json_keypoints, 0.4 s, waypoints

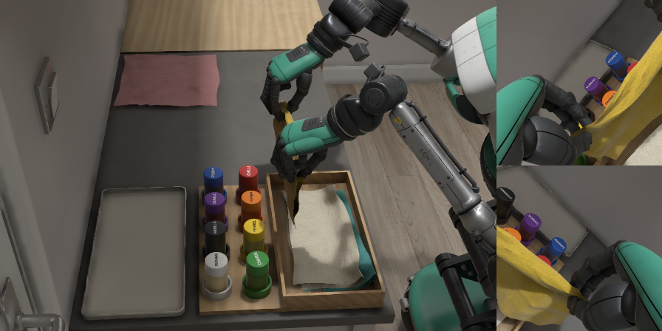R 634 6 183, 7 2 -100, 98 19 7, 0, tips 16 43 123, 23 58 125, 6 57 125, -10 43 56, -22 42 50. L 632 193 185, 6 -2 -100, -95 32 -7, 0, tips 16 -42 123, 24 -57 125, 6 -56 124, -10 -43 56, -22 -42 51. Base. Camera 777 1008 863, -6 -78 -63, -100 6 1
{"right": {"points": [626.0, 4.2, 302.4, 624.5, 4.6, 182.0, 644.1, 8.3, 183.4], "thumb": [16.1, 43.4, 122.5], "index": [23.3, 58.1, 125.0], "middle": [6.1, 56.5, 124.7], "ring": [-10.1, 43.5, 55.7], "little": [-21.7, 41.6, 50.5]}, "left": {"points": [624.8, 195.7, 304.5, 622.9, 195.8, 184.1, 641.9, 189.5, 185.4], "thumb": [16.3, -41.9, 122.6], "index": [23.6, -56.7, 125.0], "middle": [6.0, -55.9, 124.3], "ring": [-10.2, -42.6, 56.1], "little": [-22.3, -41.6, 50.6]}, "base": [0.0, 0.0, 0.000]}

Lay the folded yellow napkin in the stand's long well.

{"right": {"points": [642.9, 79.8, 287.3, 641.9, 80.4, 166.9, 661.4, 84.1, 168.4], "thumb": [16.3, 54.3, 118.4], "index": [21.9, 49.8, 122.1], "middle": [5.7, 49.8, 121.6], "ring": [-10.1, 43.1, 55.6], "little": [-21.0, 40.8, 51.1]}, "left": {"points": [640.7, 270.7, 288.4, 638.9, 271.9, 168.0, 657.8, 265.6, 169.3], "thumb": [16.4, -52.7, 118.5], "index": [22.3, -50.1, 122.7], "middle": [5.3, -50.6, 121.5], "ring": [-10.3, -42.8, 56.0], "little": [-22.1, -41.6, 50.4]}}
